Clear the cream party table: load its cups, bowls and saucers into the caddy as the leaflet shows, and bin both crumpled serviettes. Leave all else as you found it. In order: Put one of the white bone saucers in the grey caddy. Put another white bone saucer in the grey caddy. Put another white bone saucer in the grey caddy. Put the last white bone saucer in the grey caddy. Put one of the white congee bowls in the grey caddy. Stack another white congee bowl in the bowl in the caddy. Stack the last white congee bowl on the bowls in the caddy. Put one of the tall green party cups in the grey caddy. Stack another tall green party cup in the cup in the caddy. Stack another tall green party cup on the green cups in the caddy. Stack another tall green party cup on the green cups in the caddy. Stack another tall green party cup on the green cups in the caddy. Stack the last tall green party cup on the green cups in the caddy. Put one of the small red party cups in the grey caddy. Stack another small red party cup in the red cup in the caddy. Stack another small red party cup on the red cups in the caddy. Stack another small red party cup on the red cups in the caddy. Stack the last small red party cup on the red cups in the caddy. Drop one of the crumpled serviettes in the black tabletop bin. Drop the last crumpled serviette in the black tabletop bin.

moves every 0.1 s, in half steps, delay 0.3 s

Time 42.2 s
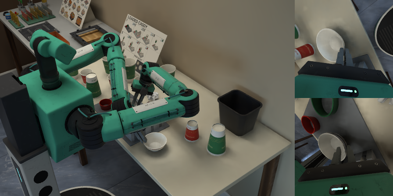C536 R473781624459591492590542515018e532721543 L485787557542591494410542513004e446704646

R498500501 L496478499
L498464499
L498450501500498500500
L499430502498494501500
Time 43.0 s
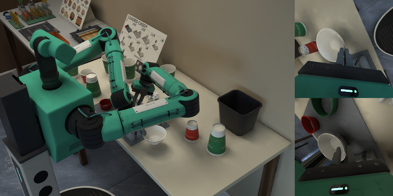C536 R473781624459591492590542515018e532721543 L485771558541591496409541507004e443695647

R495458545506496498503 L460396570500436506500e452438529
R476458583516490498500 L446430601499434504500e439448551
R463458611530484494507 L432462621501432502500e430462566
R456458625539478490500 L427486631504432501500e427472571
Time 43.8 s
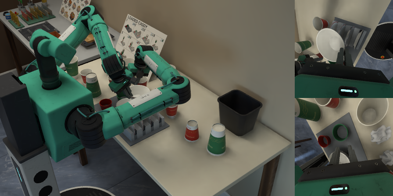C536 R466765655466593512588527540029e521714562 L467742593524593527438536431004e420672662

R457454627542476479500 L472592544505468497500
R463460611533482483500 L488580518505484497500
R471470586520490489500 L496550501
R481488555511496493500 L497522497
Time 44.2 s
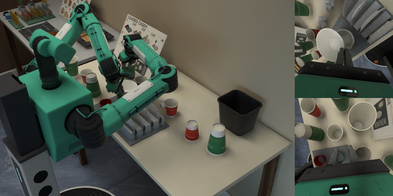C536 R457755683474590535580499561029e508710578 L458758610515591538467541415004e416676670

R490508525
R498510507
L501498498
hold
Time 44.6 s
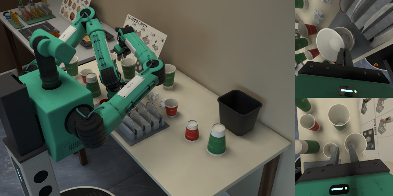C536 R453753697477588541576490564029e498710586 L457764611515591539469542415004e419680669

hold
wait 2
R501498496 L501498496
hold
R501498496 L501498496
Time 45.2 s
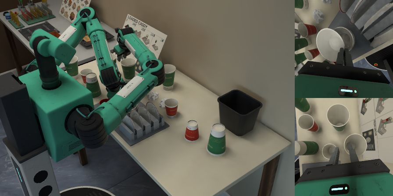C536 R453753697478588542576489564029e498710586 L457764611515591539469542415004e419680669

hold
hold
hold
R496510501 L499508490503500503500
R495524505 L498520484505500505500
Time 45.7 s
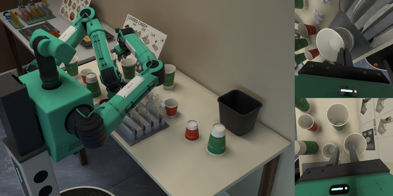C536 R453753697478588542576489564029e499710586 L457765611515591539469542415004e419680669

R498536507 L498534484
R500542508 L499542490
R500540506 L498538494
R499532504 L499528496
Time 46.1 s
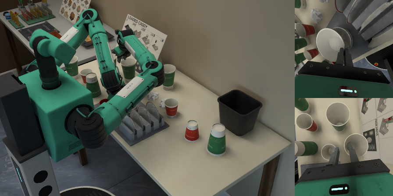C536 R452758698477588542576489564029e498713587 L457769609513590541468543416004e424682666

R500520500 L497520497
R499512498502500501471 L499512498502500499514
L499506498
R499500498500500500500 L499500498
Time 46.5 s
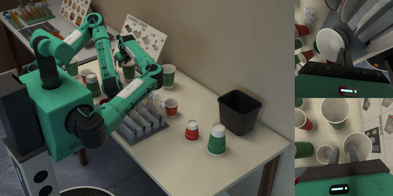C536 R453766699478588542576489564029e497717588 L457776608513590541468543416004e427686665

hold
hold
hold
R499492496 L497484490e496488499
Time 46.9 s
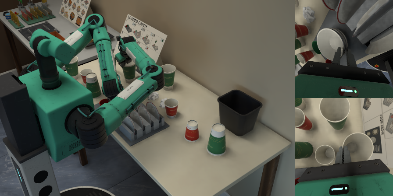C536 R453767699477588542576489564002e497718588 L457777608513590542468544416018e428687665

R499486496 L495468487e491478496
R499476496 L486452493498498501500e477470506
R499470498 L476444512498496499500
R499462498 L459444550495488497500
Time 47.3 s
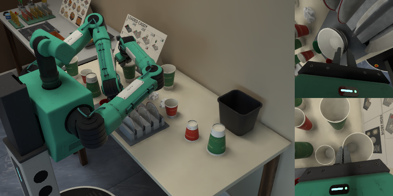C536 R453766699477588542576489564002e497717588 L457774607513590542468544416018e427684664

R498456499 L443452583492478494504
R497442495 L432462603487466491500
R496432486500502500500 L427470608483454490506
R498424468 L425478608483448490500e321526584
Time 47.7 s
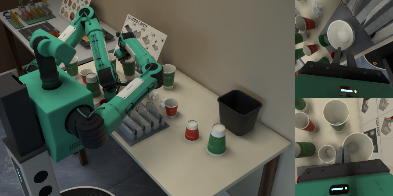C536 R453758699477588542576489564002e497713588 L449763617512591539477541412018e411678675

R495426448500504500500e525450469 L424484607483446492500e318536564
R493438425500504500500 L427486608484446494500e315550550
R490456407500504500500 L425488608486444493504e320558530
R490478397500504500500 L425488610486444495500e331564511
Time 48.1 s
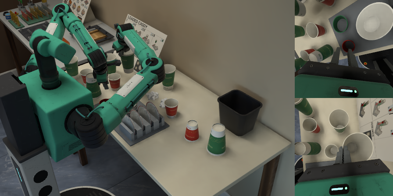C536 R452743693478588543578489562002e500704583 L433758641506595530513529405024e372683694

R491490393498504501500 L424488613487442497500e344566495
R489500393498504501500 L425488610487442499500
R489504393498504501500 L425488610490444501500
R490510399498504501500 L426488612490444503500
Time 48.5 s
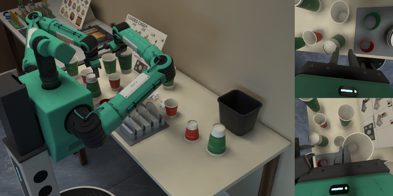C536 R450737673480587544580488559002e511696570 L417755666500598520552517416028e335697697

R491516411498504501500 L426488612490444503503
R494528436 L426488612493448504500
R495536458 L424488613495454505500
R497534480500500500500 L434488602497470505500
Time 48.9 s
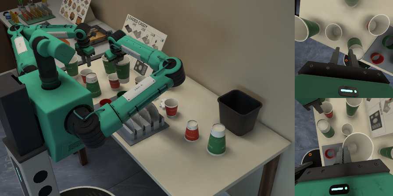C536 R447739652481588544582489557002e519693557 L401753690494599509582510444031e313711692

R498524492 L447492582499484502500
R501514496 L466504552501492502500
L484514525
R501498496 L496510507
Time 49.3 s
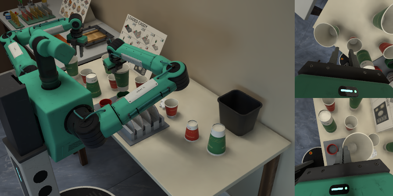C536 R447746647481588544582489556002e522696555 L387751712491600503593509464031e304717688

L499502502502500501500
hold
L499498498
R500500500 L501500496
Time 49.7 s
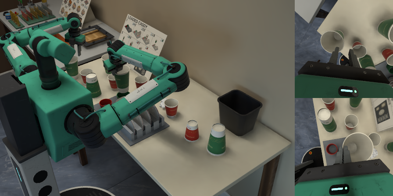C536 R447746647481588544582489556002e522696555 L385754715490599503593510466031e303718687

R500514506501500502500 L499510496
R497532513501500504500 L495520497
R497548513 L494532500
R498558507 L494538500
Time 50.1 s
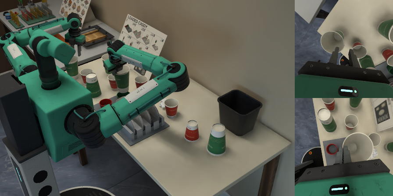C536 R447748648481588544582489556002e522697555 L385755715490599504593511466031e303719687

R500552500e502524508 L493536498
R499540496e502520506 L495528497
R502540499e502520506 L498522499
R503542503496500501516 L501516502500500500469
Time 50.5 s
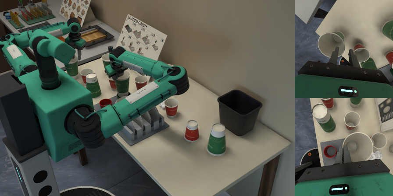C536 R446757650480587545582490556002e522703557 L384762715490599503593511466031e301720686

L501510504
R501534510
hold
hold
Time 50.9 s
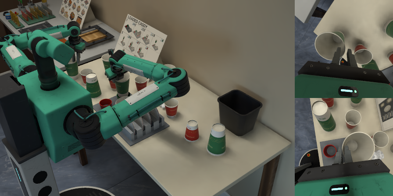C536 R447763649480587545582490556018e523706558 L383766716490599504593511466003e301721686

hold
L501496498
hold
hold
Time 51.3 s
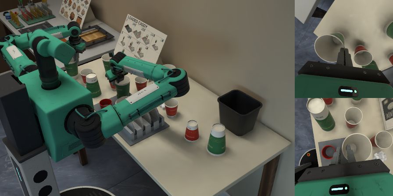C536 R446763650480587545582490556018e523706558 L383766716490599504593511466002e300721686

R502484491 L499488496
R507470486 L499476498
R519458485499500498500 L502462499
R533452493497498497503 L509452504
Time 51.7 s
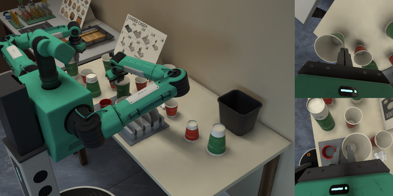C536 R447762650480587545582490556018e523705558 L383766716490599503593511466002e301721686

R564456514493492489500 L523440517e531466517
R591470532490486484504 L538428527e546452525
R612480543484482479500 L555408537e566434530
R621488545481478474504 L570398531e581430533
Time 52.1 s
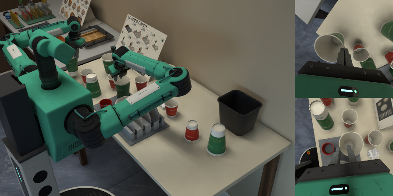C536 R455753649482589542580489559021e524701553 L386756717490599503593510466002e304718688

R621494545478476473500 L585400503e588430529
R623496544477476475500 L597418467e589434522
R623498544477476477500 L598444431e580442514
R619500543479476476500 L596468407e575452509
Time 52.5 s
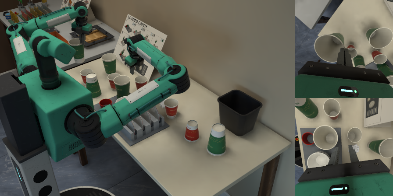C536 R480751659492596527567485572029e521699558 L401736723490599503593511466002e320703694

R603502539483482482500 L592482393e576458507
R583502532489490488500 L590488392e578460505
R555512519 L589490390e585460501
R525518508499498496500 L591490388e592458495
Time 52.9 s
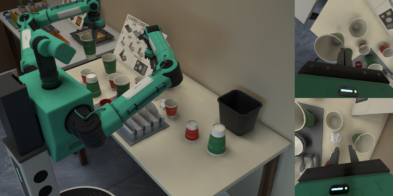C536 R505751669503599511552489585029e513699569 L421728705489599504593511466002e336692696

R508514500 L590488386e598458489
L589488388e603460483
R499498498502500499500 L591490388e608464478
L590490392e608468472
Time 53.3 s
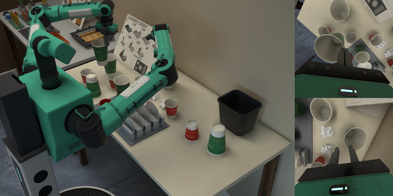C536 R513754672505599509550490586029e511702573 L441726682489599504593512466002e355682695

L581492400e601472467
L567494416
R497498497 L542506446501498498500
L518518475
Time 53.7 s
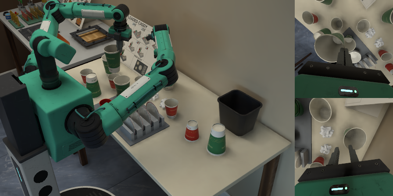C536 R513754672505599509550489586029e511702573 L459724659489599504593512465002e378674688

L504514493
L499504498
hold
hold
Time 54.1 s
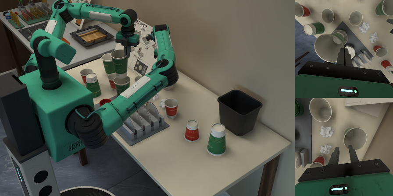C536 R513754672505599509550489586029e511702573 L465726651490599504594511466002e385674686

R499504498 L498512492
R500510500 L497530488498500501500
R499522502 L499560490
R499530504 L500586494498500501500e512536515
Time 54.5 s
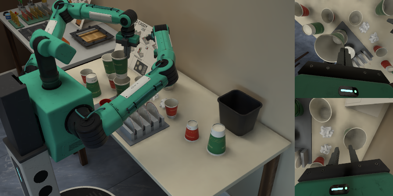C536 R513754672505599509550489586029e511702573 L465727651490599504594511466002e385674686

R499530504 L499594496e512538515
R499528502 L497586497e514538515
R498524501 L497570497e513532511
R499520498 L499554496e511528510
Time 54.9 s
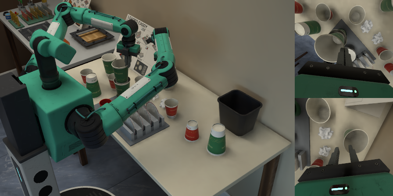C536 R513760673505599509550489586029e510705574 L465744650489599502593511466002e387681689

R499516498 L499540496e510520506
R500512500 L499530496500502500500
R499510498 L499518496
R499506498500500500471 L499512498500500500516
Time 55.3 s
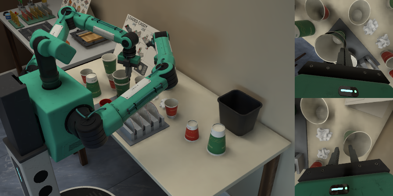C536 R513765674505599509550489586029e511708575 L465757650490599502594511466002e389686691

hold
hold
hold
hold
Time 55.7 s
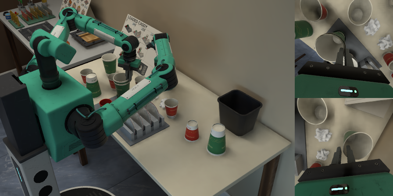C536 R513767674505599509550489586002e511709575 L465760650490599503593511466018e390687691

hold
R499490496 L501482496
R499478496 L501464498500500500504
R497464495 L488448503499502498500
R492452494 L467444509498506499527
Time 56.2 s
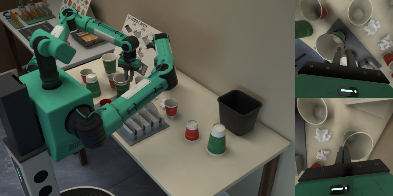C536 R513766674505599509550489586001e511709575 L465759650490599502593511466018e390687691

R478436487 L430454524498516499500e422492518
R461424479500498500500 L399470539497528497539e385508528
R442408470500494500500 L381482543496534493500e361528530
R430398460500492500500 L375492545496538493530e351542524
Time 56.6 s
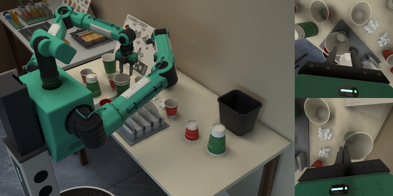C536 R511757673505599509550489586001e510703574 L458749653491600502591509460049e379684693

R417398451500490500500 L372502548497540495500e349556515
R406406448500490500500 L374512547497538495500e350568502
R399422444500490500500 L387528542497532497500e364570492
R391438439499490502500 L408540534499524498500
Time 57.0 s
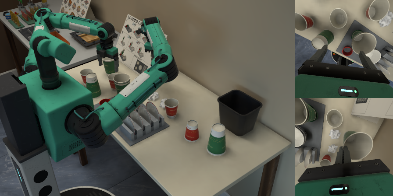C536 R496736666505599510545489589001e511691568 L432747664497600501577503436100e347692698

R386454437499490502500 L443542519500514500500
R386466435498490501500 L477536506
R395480438500494500500 L496520499
R408494448501496502500
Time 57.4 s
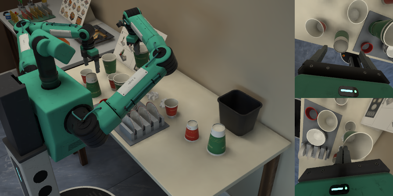C536 R472722654504599510538489592001e509681563 L412755671500600500564500423100e323706696

R438508467
R471518483e495500505
R490516492
hold
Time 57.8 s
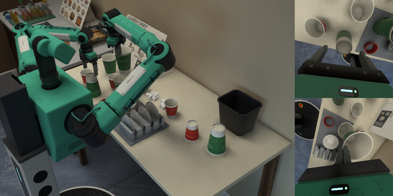C536 R453720643504599511534488593001e507677563 L411757672500600500564500423100e322707696

hold
hold
R495508505 L499506496
R492526510499500502500 L499514496
R492556508497500503500 L498528494
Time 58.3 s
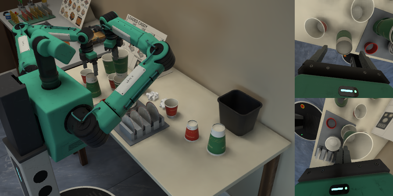C536 R452723643504599510535489593001e507677563 L411757672500600500564500423100e322707696

R495582503497500505500 L498540492
R498590499 L498542492
R501582496 L498538494
R501566496 L499532496
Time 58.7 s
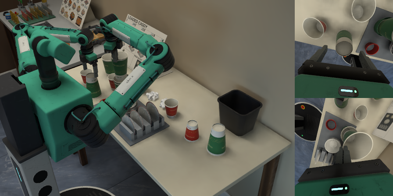C536 R451732645502600509535491593001e508683566 L411762671499600500564500423100e322709696

R499552496 L499528496
R499538496 L499520498e501502502
R499530496 L499516498e498496501
R499518496e499508504 L499512498
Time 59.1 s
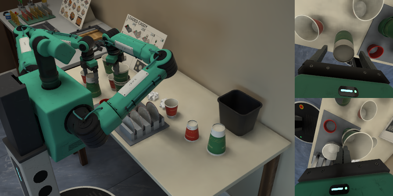C536 R451748645501600508535492593001e510690568 L411771671499600500564500423100e322712696

R499510496500498500516e499502502 L499506496502500499462
R499504496 L499502496
hold
R499498498
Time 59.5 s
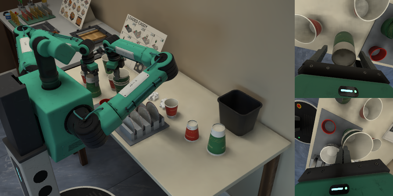C536 R451754645502600509535491593001e510692569 L411774671500600500564500423098e322711696

hold
hold
hold
hold
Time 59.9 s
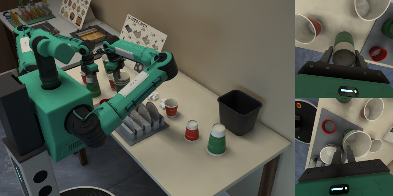C536 R451755645501600509534491594017e510692569 L411775671500600500564500423064e322711696

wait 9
R501480496 L499488498
R502462493501502502500 L501478498
R514440484504504507500 L501466498
R530428473508508516505 L501454496499500498500
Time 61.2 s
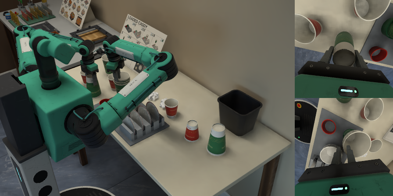C536 R451754645501600509534491594017e510691569 L411774671500600500564500423063e322711696

R546426463516516537500 L503436495496498493500
R556430454523522558503 L505418495490496484500
R564434450524524568500 L513396493479492466500
R564436450523524573504 L520380489468488450500
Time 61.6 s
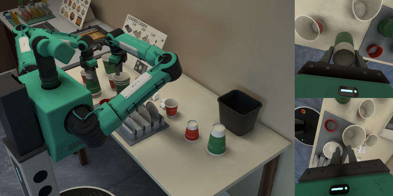C536 R456739640488598516542491590022e519691556 L411764671502600499565498424063e320709695

R560436453517522574500 L532378481462484442500
R566436452514520577500e537596381 L553380472457484439500
R568440451511516576500 L577400461456486441500
R547462465507508550500 L560442470469492461500
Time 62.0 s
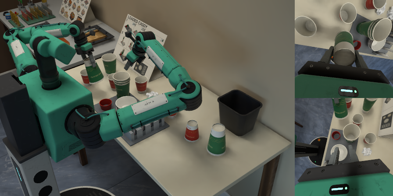C536 R470725630446576537559504580029e535710527 L416740668535591480564461434062e307715689

R515488488503502518500
hold
hold
hold
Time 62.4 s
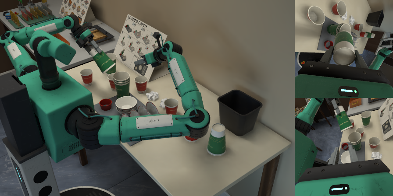C536 R481717623426550546561521576029e538722512 L427727663560572465552432449062e305716688

hold
R515486486502502516500 L521482486491496488500
R530472473504504530500 L547468473481494476500
R550462462505504534500 L578462457470494462500
